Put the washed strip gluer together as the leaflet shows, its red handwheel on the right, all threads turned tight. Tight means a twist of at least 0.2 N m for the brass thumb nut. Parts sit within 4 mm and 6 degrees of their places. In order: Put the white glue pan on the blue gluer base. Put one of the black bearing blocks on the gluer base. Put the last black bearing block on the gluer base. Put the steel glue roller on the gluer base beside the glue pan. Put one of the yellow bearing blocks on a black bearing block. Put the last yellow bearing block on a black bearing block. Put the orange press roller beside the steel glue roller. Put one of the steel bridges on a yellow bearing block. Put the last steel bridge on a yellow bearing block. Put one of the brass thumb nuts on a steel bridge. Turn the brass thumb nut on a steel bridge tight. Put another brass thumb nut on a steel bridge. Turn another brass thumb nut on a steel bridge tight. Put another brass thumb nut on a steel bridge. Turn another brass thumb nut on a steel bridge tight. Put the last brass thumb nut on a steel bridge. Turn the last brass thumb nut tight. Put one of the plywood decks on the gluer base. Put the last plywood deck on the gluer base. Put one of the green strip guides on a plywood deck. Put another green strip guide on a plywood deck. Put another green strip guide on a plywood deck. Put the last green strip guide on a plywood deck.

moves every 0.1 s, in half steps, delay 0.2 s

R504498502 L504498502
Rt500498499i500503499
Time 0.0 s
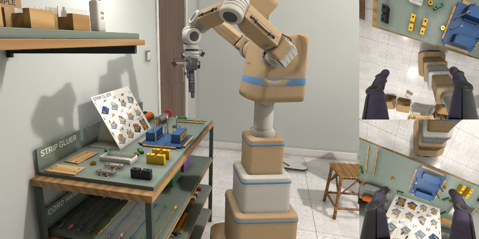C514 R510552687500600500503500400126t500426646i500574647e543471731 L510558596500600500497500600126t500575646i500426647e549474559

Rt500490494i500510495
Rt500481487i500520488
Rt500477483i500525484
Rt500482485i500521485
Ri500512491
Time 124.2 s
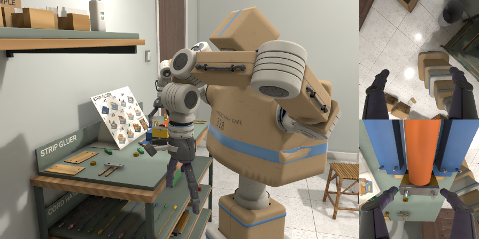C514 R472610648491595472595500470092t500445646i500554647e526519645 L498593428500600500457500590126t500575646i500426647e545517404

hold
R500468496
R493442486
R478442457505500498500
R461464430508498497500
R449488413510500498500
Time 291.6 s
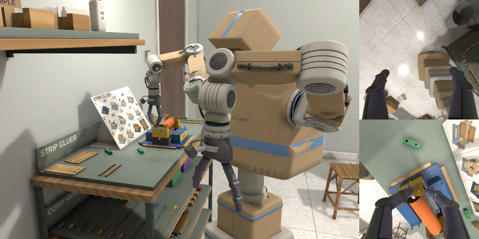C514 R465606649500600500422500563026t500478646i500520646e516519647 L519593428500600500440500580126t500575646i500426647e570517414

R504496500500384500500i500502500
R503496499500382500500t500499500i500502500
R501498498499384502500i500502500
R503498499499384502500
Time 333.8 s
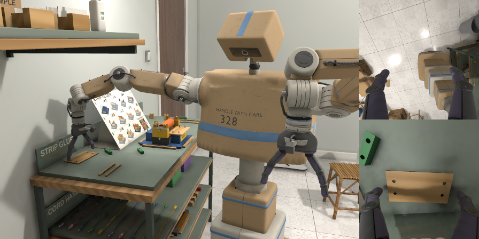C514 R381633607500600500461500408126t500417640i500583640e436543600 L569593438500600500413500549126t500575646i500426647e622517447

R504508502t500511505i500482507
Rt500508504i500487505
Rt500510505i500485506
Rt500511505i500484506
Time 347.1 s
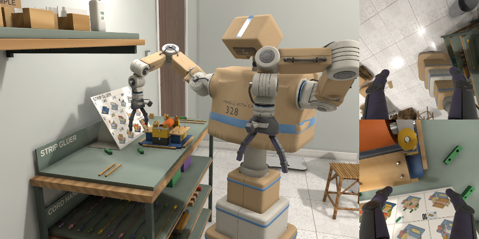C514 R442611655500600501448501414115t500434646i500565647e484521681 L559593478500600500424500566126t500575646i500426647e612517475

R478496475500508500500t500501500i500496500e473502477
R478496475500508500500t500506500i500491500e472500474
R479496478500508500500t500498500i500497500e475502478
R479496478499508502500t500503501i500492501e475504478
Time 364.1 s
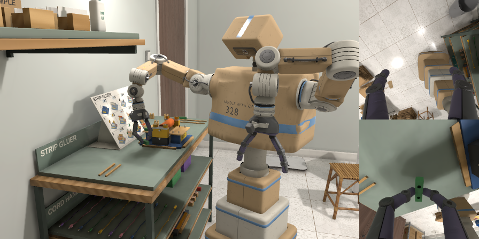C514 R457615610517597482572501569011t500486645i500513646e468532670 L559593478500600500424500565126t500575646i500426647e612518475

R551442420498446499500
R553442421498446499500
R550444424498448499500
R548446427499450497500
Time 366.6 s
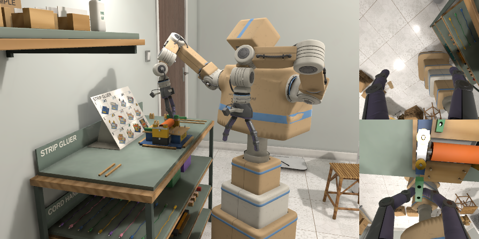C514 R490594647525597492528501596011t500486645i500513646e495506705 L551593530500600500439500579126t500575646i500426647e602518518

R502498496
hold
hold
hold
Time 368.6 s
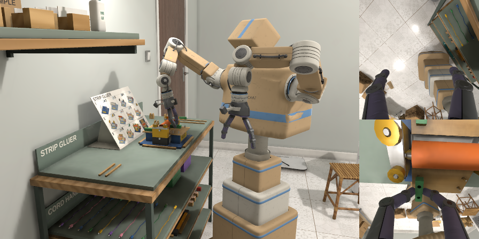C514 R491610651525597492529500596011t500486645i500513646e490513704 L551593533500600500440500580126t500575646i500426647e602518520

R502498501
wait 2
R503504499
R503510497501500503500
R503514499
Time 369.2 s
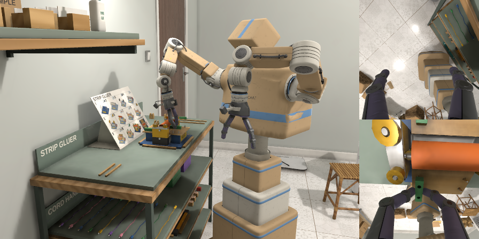C514 R491611651525597492529500596011t500486645i500513646e490514704 L551593533500600500440500580126t500575646i500426647e602518520

R503514499
R502508501
hold
hold
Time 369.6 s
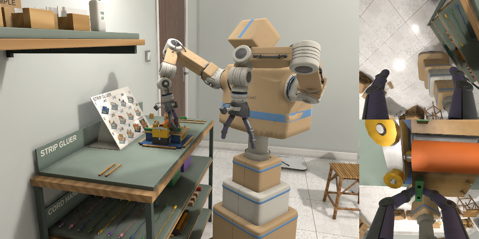C514 R491614651524597492529500596011t500486645i500513646e489515702 L551593533500600500440500580126t500575646i500426647e602518520

R502498501
hold
R502504501
R502510501t500509496i500487495
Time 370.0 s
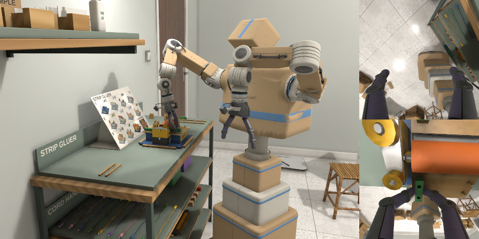C514 R491614651524597492529500596011t500486645i500513646e489515702 L551593533500600500440500580126t500575646i500426647e602518520

R502508501t500503499i500495499
Rt500499500i500501500
Rt500497500i500503500
Rt500496500i500503500
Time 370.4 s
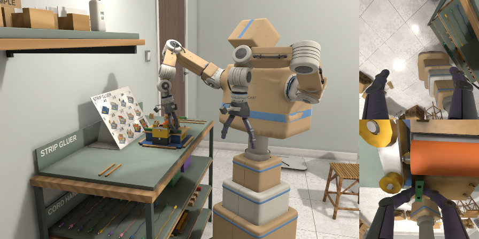C514 R491616651524597492529500596013t500485646i500514647e488516702 L551593533500600500440500580126t500575646i500426647e602518520

hold
Ri500503500
hold
Rt500499500
Ri500502500
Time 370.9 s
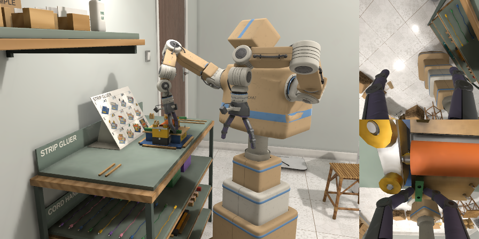C514 R491616651524597492529500596021t500481646i500518646e488516702 L551593533500600500440500580126t500575646i500426647e602518520

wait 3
R502468501
R502436505
R496414523500512500500
R490418546502526501500
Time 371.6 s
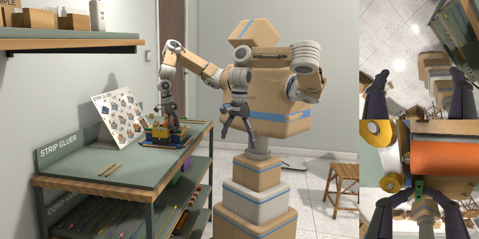C514 R491612651524597492529500596023t500480646i500520646e491513704 L551593533500600500440500580126t500575646i500426647e602518520

R481442577503542503500
R474474600505554504500e532532604
R470496609505560504500e529554605
R471504612505560502500e538550592
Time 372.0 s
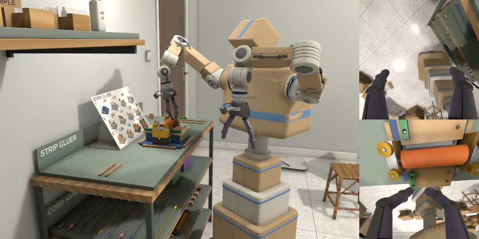C514 R488598663520597488550501586023t500480646i500520646e499513723 L551593533500600500440500580126t500575646i500426647e602518520

R471504612507562503500e551526571
R473504613509564504500e563498555
R477504615509564504500e567486541
R480504618510564502500e563490535
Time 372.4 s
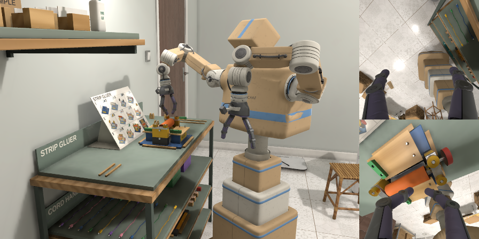C514 R482599685512598482582500557023t500480646i500520646e510520741 L551593534500600500440500580126t500575646i500426647e602518520

R485506616508564501500e557496528
R489506616508564501500
R497504619509566500500
R505502616509566500500
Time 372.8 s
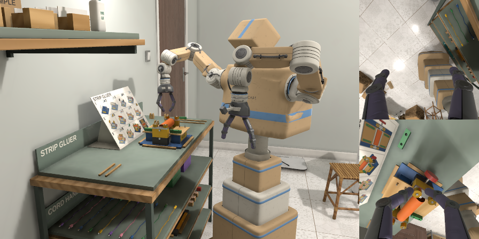C514 R477601709503599483599500514023t500480646i500520646e524519748 L551593533500600500440500580126t500575646i500426647e602518520

R511504617511566500500
R516504615509564500500
R522504615508566497500
R528502613508566497500
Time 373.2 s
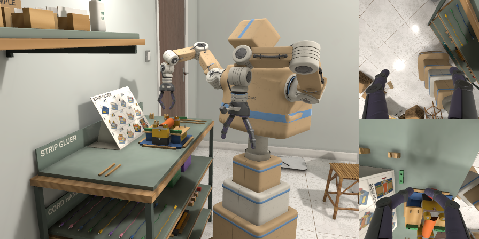C514 R478602733497599488595499468023t500480646i500520646e534519751 L551593534500600500440500580126t500575646i500426647e602518520

R536502610508564497500
R540502606508562497500
R542502607506562496500
R544502607505562494500
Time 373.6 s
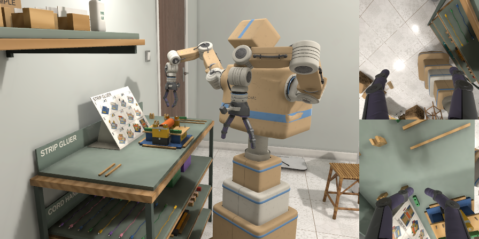C514 R484603757495600494570499428023t500480646i500520646e541519752 L551593534500600500440500580126t500575646i500426647e602518520

R543504605505560494500
R544504606505560494500
R541510600504558495500
R538520592504554495500e467522505
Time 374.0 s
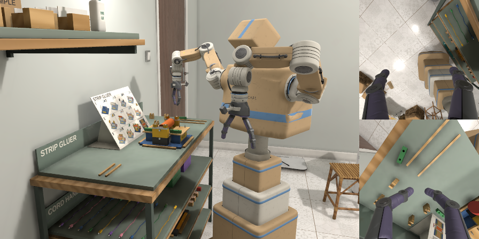C514 R493605779498600498532499405023t500480646i500520646e540521753 L551593534500600500440500580126t500575646i500426647e602518520

R525536562503536497500
R515546531503518499500
R505536509
R504518502
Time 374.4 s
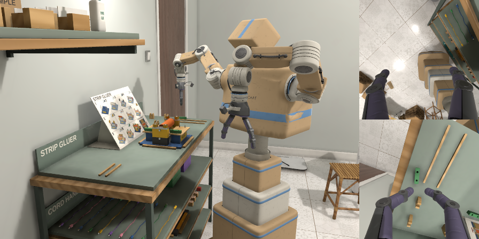C514 R500611795500600500500500400023t500480646i500520646e536527755 L551593534500600500440500580126t500575646i500426647e602518520

R503506499
R501504498
hold
hold
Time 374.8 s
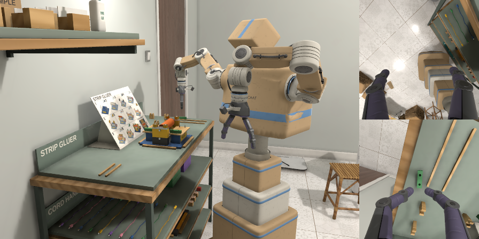C514 R501615796500600500498500400023t500480646i500520646e536529756 L551593533500600500440500580126t500575646i500426647e602518520

hold
R505516498
R506536496
R506550496498500499500
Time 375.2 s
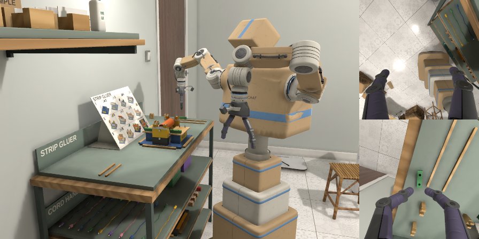C514 R500616796500600500499500400023t500480646i500520646e536529756 L551593534500600500440500580126t500575646i500426647e602518520

R505552498
R504546500
R503536499
R503526499
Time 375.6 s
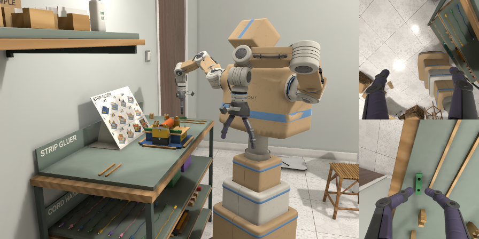C514 R501627795501600499499499400023t500480646i500520646e536536758 L551593534500600500440500580126t500575646i500426647e602518520

R503520499
R503510499
hold
hold
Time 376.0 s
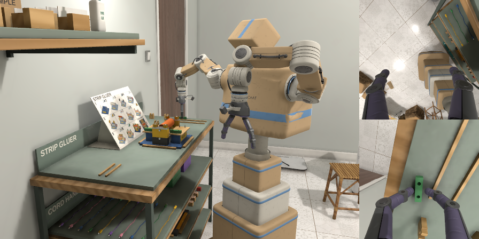C514 R501633795501600499499499400023t500480646i500520646e535539758 L551593533500600500440500580126t500575646i500426647e602518520

Rt500504500i500495500
hold
hold
Rt500504500i500495500
Rt500504500i500495500
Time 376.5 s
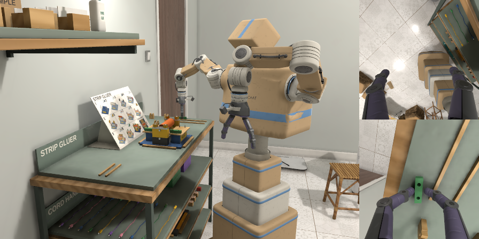C514 R501633795501600499499499400016t500483646i500516647e535539758 L551593534500600500440500580126t500575646i500426647e602518520

Rt500499500i500499500
Rt500504498i500492496
Rt500509496i500485493
Rt500513494i500482491
Ri500483493
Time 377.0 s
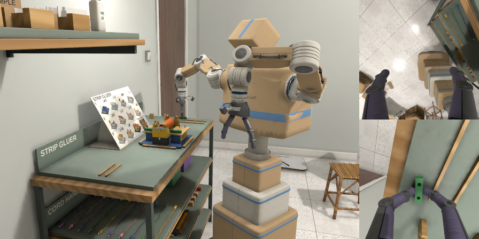C514 R501633795501600499499499400012t500485646i500513646e535539758 L551593534500600500440500580126t500575646i500426647e602518520

hold
Ri500483493
hold
R503492499t500511496
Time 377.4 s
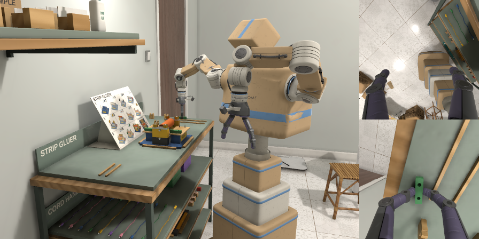C514 R501633795501600499499499400011t500486645i500513646e535539758 L551593534500600500440500580126t500575646i500426647e602518520

R500468489
R495446476500502500500
R485442445500506500500
R475452414500508500500
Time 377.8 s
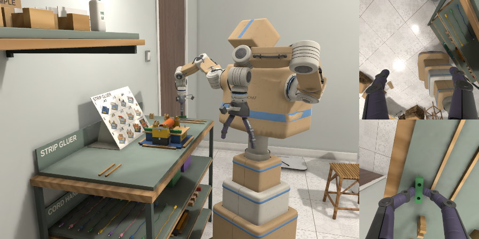C514 R500627793501600500498500400011t500486645i500513646e537535758 L551593534500600500440500580126t500575646i500426647e602518520

R472460397500508500500
R471464395500508500500
R471466395497508501500e495478491
R469466394497508501500e482470485
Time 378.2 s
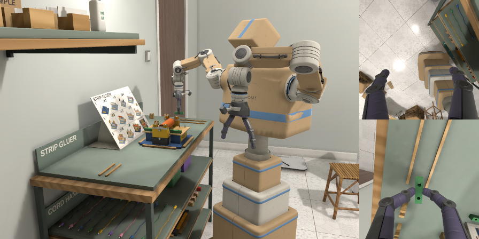C514 R494619774501600501492501400011t500486645i500513646e542529757 L551593533500600500440500580126t500575646i500426647e602518520

R470468392498508499500e472470483
R470468392496508498500e464474482
R470468392496508500500e460472477
R470466392497508501500e455468473
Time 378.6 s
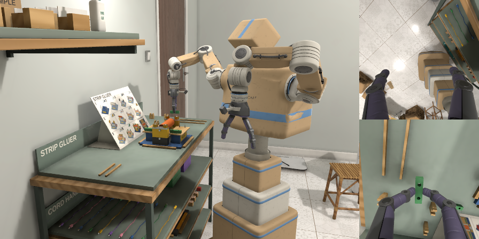C514 R487612752501600501487501401011t500486645i500513646e537523753 L551593533500600500440500580126t500575646i500426647e602518520

R471468395497508501500e451474471
R470468392498508499500e445474466
R470468392498508499500e441482465
R471466395497508501500e443478457
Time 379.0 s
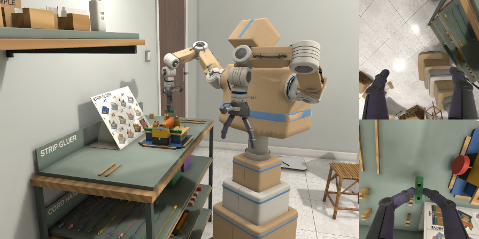C514 R479606730501600501481501402011t500486645i500513646e527516747 L551593533500600500440500580126t500575646i500426647e602518520

R471466395497508501500e444472448
R470466396497508501500e442474443
R467468393497508501500e441478436
R469476398496508500500
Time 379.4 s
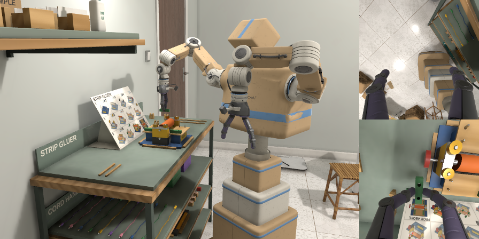C514 R472599707501600501475501403011t500486645i500513646e515511737 L551593533500600500440500580126t500575646i500426647e602518520

R478506418496506500500
R484536442497504501500
R492552470
R498552490
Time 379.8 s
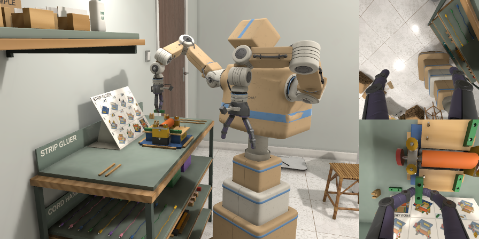C514 R467602689501600500471500404011t500486645i500513646e504510726 L551593533500600500440500580126t500575646i500426647e602518520

R503536499
R504518502
R503506499
R502502501
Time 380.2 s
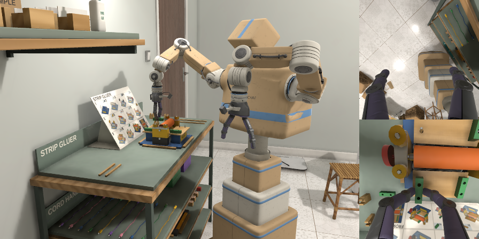C514 R466609689501600499471499404011t500486645i500513646e500514725 L551593534500600500440500580126t500575646i500426647e602518520

R502500501
hold
hold
hold
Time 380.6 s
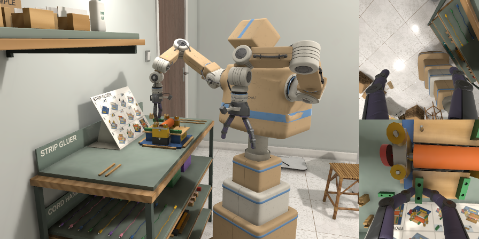C514 R466610689501600499471499404011t500486645i500513646e500515725 L551593533500600500440500580126t500575646i500426647e602518520

R502502501
R501510503
R502514501
R502514501
R503508499500502500500
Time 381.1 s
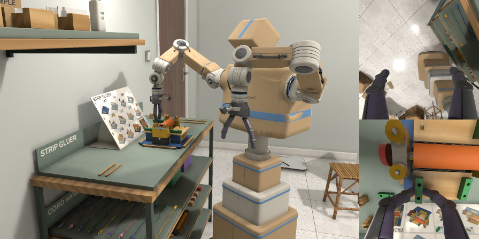C514 R466613689501600499471499404011t500486645i500513646e499516725 L551593533500600500440500580126t500575646i500426647e602518520

hold
R503496499500500500500
R504496502
hold
hold
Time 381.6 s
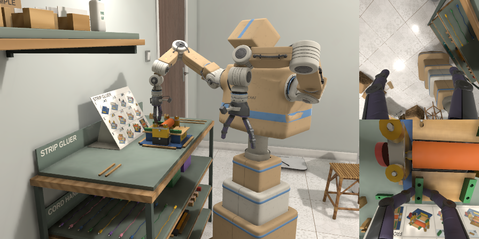C514 R466614689501600499470499404011t500486645i500513646e498516725 L551593533500600500440500580126t500575646i500426647e602518520

R503502499
R503508499t500509497i500487495
R503506499t500503499i500496499
Rt500499500i500501500
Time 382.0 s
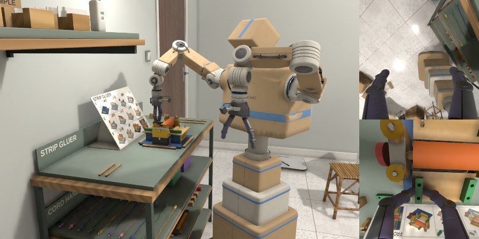C514 R466615689501600499470499404011t500486645i500513646e498517725 L551593533500600500440500580126t500575646i500426647e602518520

Rt500497500i500503500
Rt500496500i500503500
hold
R502498501t500499500i500503500
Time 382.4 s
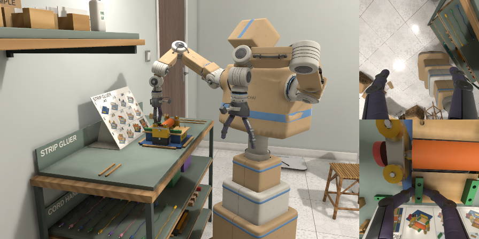C514 R466616689501600499470499404016t500483646i500515646e498517725 L551593533500600500440500580126t500575646i500426647e602518520

Rt500499500
Ri500502500
Ri500502500
hold
hold
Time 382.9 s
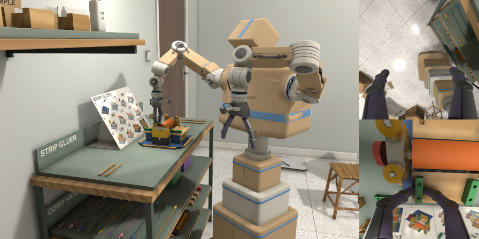C514 R466616689501600499470499404022t500481646i500519646e497517725 L551593533500600500440500580126t500575646i500426647e602518520

R502468505t500499500i500501500
R501444512t500496500i500504500
R499444522
R496462533t500494500i500506500
R493482541
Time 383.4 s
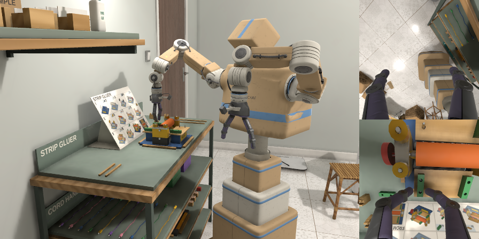C514 R465608691501600499470499404028t500478646i500522646e502514727 L551593533500600500440500580126t500575646i500426647e602518520

R492494542t500494500i500506500
R493502541502502501500
R493506541t500494500i500506500
R494510541i500505500
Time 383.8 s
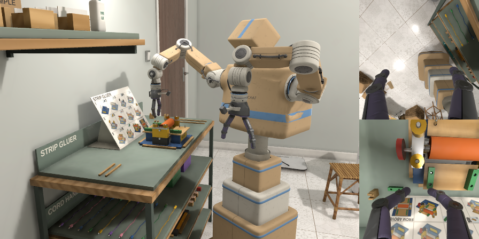C514 R463606700501600499470499405040t500472646i500528647e504515731 L551593534500600500440500580126t500575646i500426647e602518520

R494510541t500494500i500506500
R493508541i500505500
R493508541t500494500i500506500
R494508541502502501500i500505500
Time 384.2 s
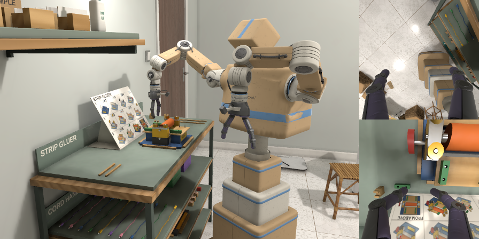C514 R461609709501600499470499405052t500466646i500534647e506517734 L551593534500600500440500580126t500575646i500426647e602518520

R495508540t500494500i500506500
R493508539t500495500i500505500
R493508541t500495500i500506500
R493510541t500496500i500505500
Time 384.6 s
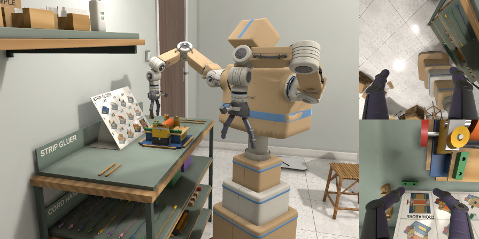C514 R460611717501600499469500405064t500459646i500540647e506519736 L551593533500600500440500580126t500575646i500426647e602518520

R495508535
R499506522
R501506507
R504506502
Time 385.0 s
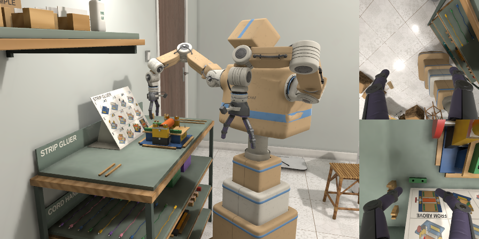C514 R458614724501600499469500405072t500456646i500544647e507520737 L551593534500600500440500580126t500575646i500426647e602518520

R503504499
hold
hold
hold
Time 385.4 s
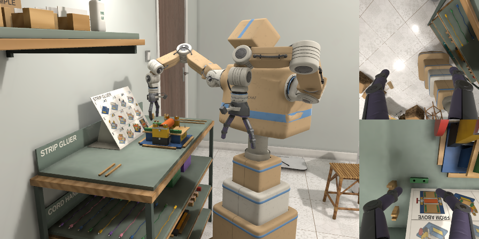C514 R458615724501600500469500405072t500456646i500544647e506521738 L551593533500600500440500580126t500575646i500426647e602518520

R504516500
R504536500501500503500
R503550499e484528502
R503552499
R504548500
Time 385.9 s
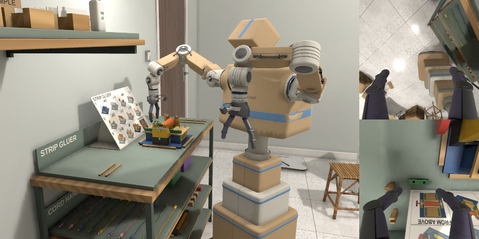C514 R458621724500600500469500405072t500456646i500544647e505525738 L551593533500600500440500580126t500575646i500426647e602518520

R504538500
R504528500
R504520500
R502508501
